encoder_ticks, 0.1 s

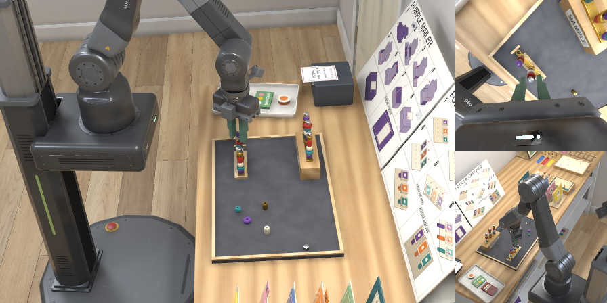R joints 5 33 110 0 37 -66, 421 -99 111, 0 0 -100, 87 -50 0, 21. Torso joints 488. Camera 597 -1517 1244, -11 76 -64, 99 9 -6
2110,2428,3301,2050,2464,1302,21,488

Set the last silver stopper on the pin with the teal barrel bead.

2127,2405,3274,2050,2514,1262,21,488
